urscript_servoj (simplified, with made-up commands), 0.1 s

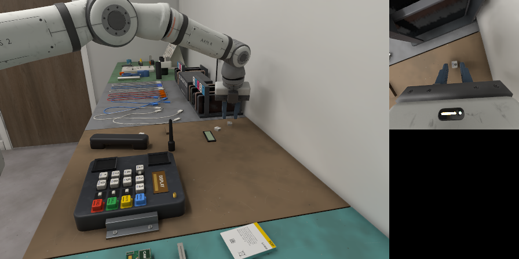R joints -9 72 37 13 61 -58, 833 174 40, 13 23 -96, 88 -48 1, 28. Torso joints 488. Base. Camera 370 -506 339, 39 83 -40, 90 -43 0
servoj([-0.1638, 1.2622, 0.6493, 0.2345, 1.0725, -1.0076])
rq_move(189)
set_torso([0.488])
set_base([0.000, 0.000, 0.0000])

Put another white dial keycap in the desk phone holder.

servoj([-0.1633, 1.2628, 0.6561, 0.2340, 1.0628, -0.9995])
